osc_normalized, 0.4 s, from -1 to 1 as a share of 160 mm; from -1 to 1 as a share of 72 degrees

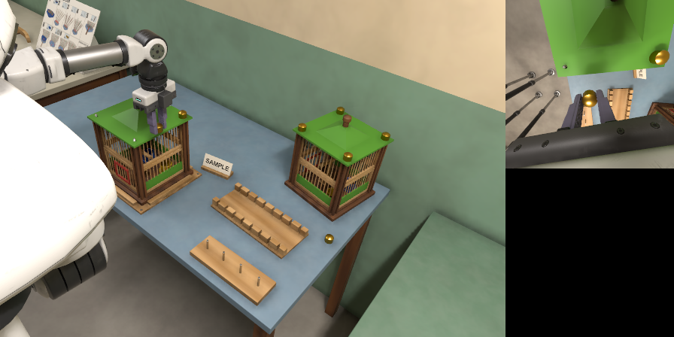R 670 302 286, 1 -1 -100, 99 13 0, 25. Base. Camera 100 -441 889, 63 46 -63, 63 -77 7

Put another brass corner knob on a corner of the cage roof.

[-0.092, 0.507, 0.239, -0.002, -0.004, 0.398, 0.99, 0.000, 0.000, 0.000]
